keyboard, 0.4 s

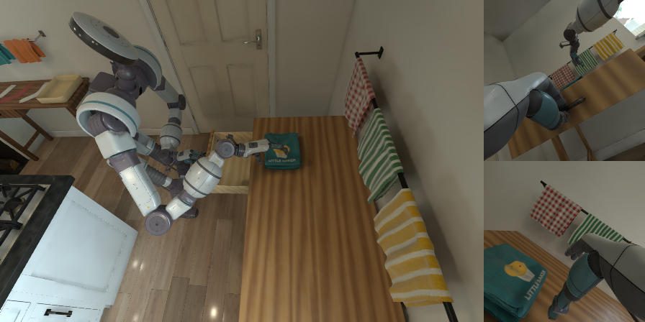R 41 938 696, 52 85 2, 85 -52 6, 119, tips 21 -14 152, 30 130 153, 6 130 154. L -392 1189 882, 83 55 -6, -55 84 3, 0, tips 21 -52 151, 29 -65 155, 7 -63 152. Base. Camera 1886, -10 81 58, 99 12 0

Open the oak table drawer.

L> a10 w1
